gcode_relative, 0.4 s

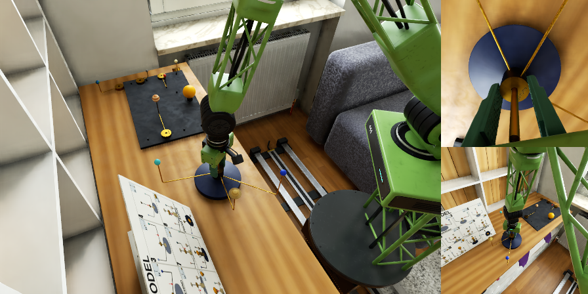R 679 191 54, 0 0 -100, 34 94 0, 37. Base. Camera 573 723 786, 12 -65 -75, -98 -19 1

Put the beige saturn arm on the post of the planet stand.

G91 G1 X0.0 Y0.0 Z0.0 A0.0 B0.0 C0.0 S51.5
